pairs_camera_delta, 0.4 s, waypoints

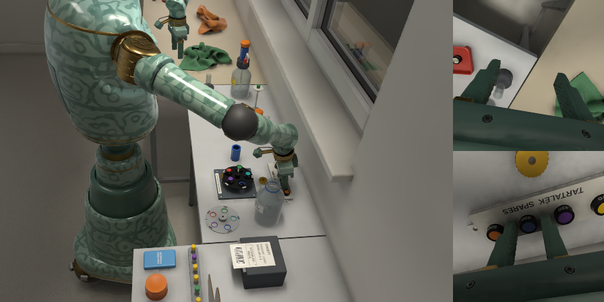R 198 106 1391, 10 73 67, -7 -67 74, 31. L -204 -415 1673, -8 74 66, -38 -64 67, 70. Camera 1004, 8 -75 -66

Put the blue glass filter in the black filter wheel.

R: position x=+0 y=-5 z=-5 rotation rx=-0.1 ry=+0.4 rz=+0.3 grip=-15
